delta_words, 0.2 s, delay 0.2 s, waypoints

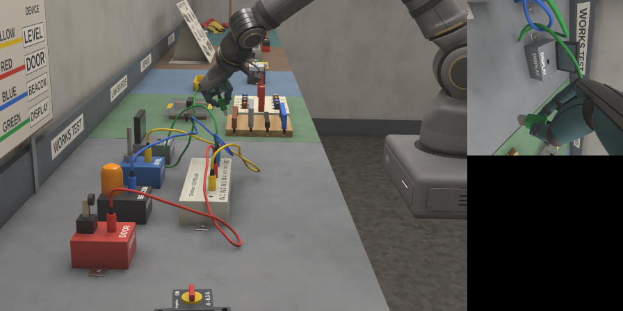R -24 297 1375, 25 74 63, -96 28 5, 2, tips 12 29 104, 13 49 105, 5 38 53. Base. Camera 1290, 0 29 96, 100 -1 0

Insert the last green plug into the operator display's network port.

R left 137 down 40 near 12 tipaway 1 ccw 1 tipleft 16 close 2t504524490i505476488m500500500 B500499500
